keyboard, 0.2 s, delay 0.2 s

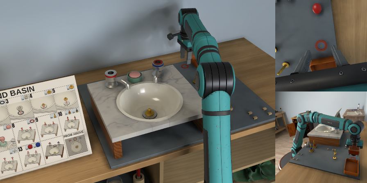R 217 866 1492, 0 100 0, -35 0 94, 55. Camera 924, -2 58 81, 100 3 0

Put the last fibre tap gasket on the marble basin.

> a1 w1
